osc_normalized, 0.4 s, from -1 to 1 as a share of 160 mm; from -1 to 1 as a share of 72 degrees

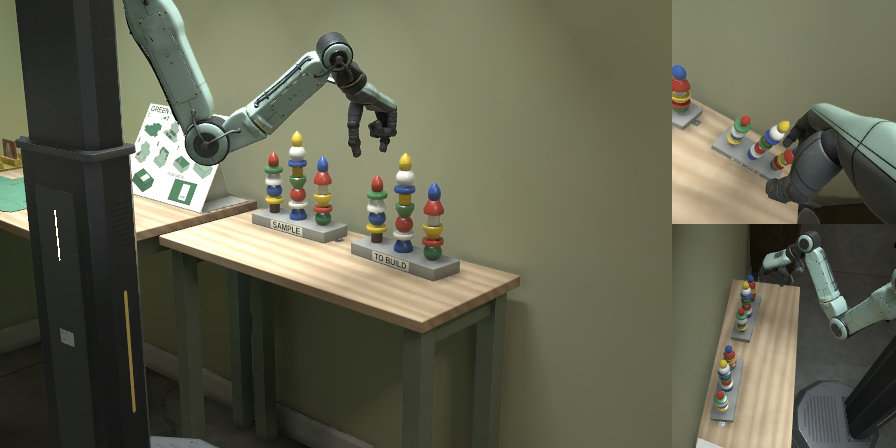R 444 -350 314, 0 0 -100, 97 -22 0, 40, tips 19 16 148, 20 96 150, 7 52 89, -13 48 80. Camera -1237 -1545 738, 76 59 -28, 61 -79 0

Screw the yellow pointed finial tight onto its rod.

done
